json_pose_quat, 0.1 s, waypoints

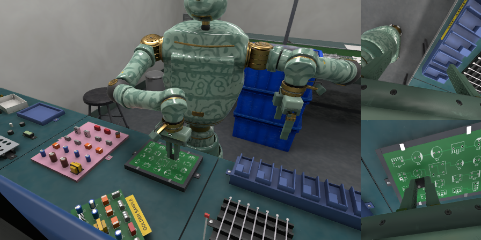R 514 -37 61, -1 -1 -100, -23 -97 1, 16. L 405 311 171, -1 0 -100, 100 1 -1, 110. Base. Camera 1070 101 574, -82 -17 -54, -21 98 2
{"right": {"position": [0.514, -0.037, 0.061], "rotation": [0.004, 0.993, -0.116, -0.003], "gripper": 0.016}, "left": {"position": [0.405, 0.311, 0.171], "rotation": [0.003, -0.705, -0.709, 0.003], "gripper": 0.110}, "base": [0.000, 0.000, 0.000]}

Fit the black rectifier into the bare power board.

{"right": {"position": [0.530, 0.003, 0.046], "rotation": [0.001, 0.993, -0.116, -0.003], "gripper": 0.010}, "left": {"rotation": [0.002, -0.705, -0.709, 0.003]}}
